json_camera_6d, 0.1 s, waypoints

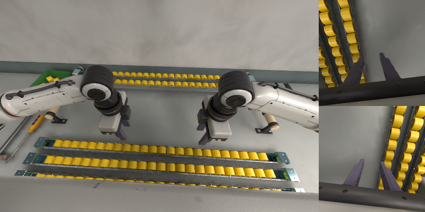R 162 113 480, 1 57 82, -6 82 -57, 47. L -134 97 489, 0 57 82, 7 -82 57, 47. Base. Head 3 54. Camera 523, 0 -58 -81
{"right": {"position": [0.162, 0.113, 0.480], "rotation": [0.998, 0.042, -0.036, -0.055, 0.817, -0.574], "gripper": 0.047}, "left": {"position": [-0.134, 0.097, 0.489], "rotation": [-0.998, -0.053, 0.038, 0.065, -0.819, 0.569], "gripper": 0.047}, "base": [0.000, 0.000, 0.000], "head": [0.050, 0.949]}

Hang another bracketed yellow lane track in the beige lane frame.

{"right": {"position": [0.142, 0.161, 0.455], "rotation": [0.998, 0.043, -0.035, -0.055, 0.812, -0.581], "gripper": 0.047}, "left": {"position": [-0.118, 0.148, 0.463], "rotation": [-0.998, -0.053, 0.038, 0.065, -0.810, 0.583], "gripper": 0.047}, "base": [0.000, 0.000, 0.000], "head": [0.068, 0.945]}
